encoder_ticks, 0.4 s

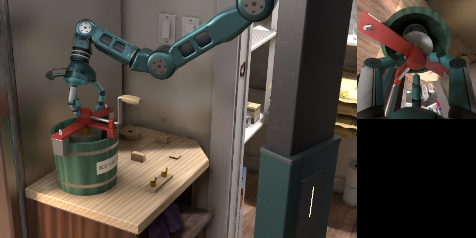R joints -31 46 67 38 -108 111, 494 318 267, -2 -8 -100, 44 -90 7, 64, tips 0 -40 152, 34 20 152, -35 20 153. Torso joints 785. Base. Camera -929 1229 941, 67 -63 -39, -67 -74 2
1692,2576,2811,2486,822,3306,64,0,-40,152,34,20,152,-35,20,153,785,0,0,2048

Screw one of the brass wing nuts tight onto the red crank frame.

1693,2591,2835,2494,790,3332,64,0,-40,153,35,20,152,-35,20,153,785,0,0,2048
